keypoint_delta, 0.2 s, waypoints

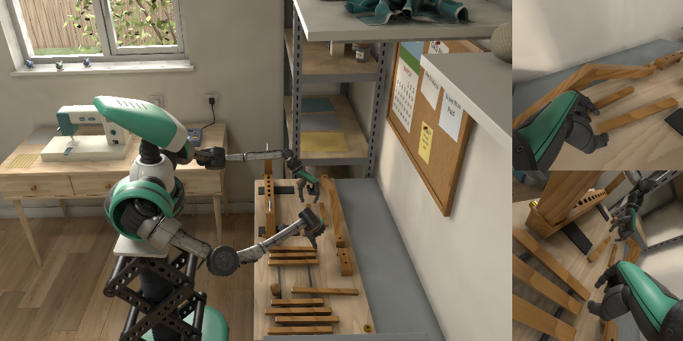R 189 1121 1294, 26 97 0, 0 0 100, 15, tips 15 25 124, 15 68 126, 6 43 74, -10 40 66, -21 39 60. L 199 1138 1596, -9 87 -49, -99 0 17, 23, tips 15 -20 124, 15 -73 125, 7 -43 75, -10 -40 66, -21 -39 59. Base. Camera 1185, -2 52 85, 100 3 0

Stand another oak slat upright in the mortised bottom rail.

R500504500500499504501499495t500500500i500500500m500500500r500500500l500500500 L500500500504499499495499500t500500500i500500500m500500499r500500500l500500500 B500500500
